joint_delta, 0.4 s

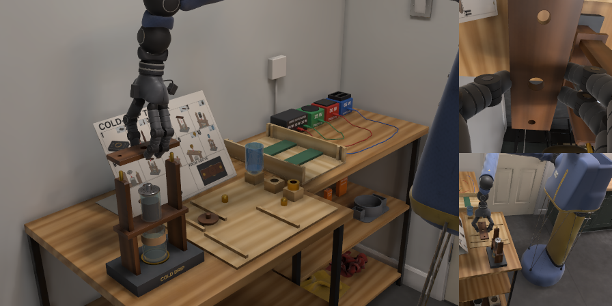R joints 99 6 -106 80 -65 13 -9, 825 195 1052, 1 21 -98, -100 7 0, 52, tips 0 -37 176, 15 38 178, -15 37 178. Torso joints 807. Camera -163 981 1560, 62 -68 -39, -75 -66 -2

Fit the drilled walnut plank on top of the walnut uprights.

R526459529513478510556485t500524493i500479495m500479495
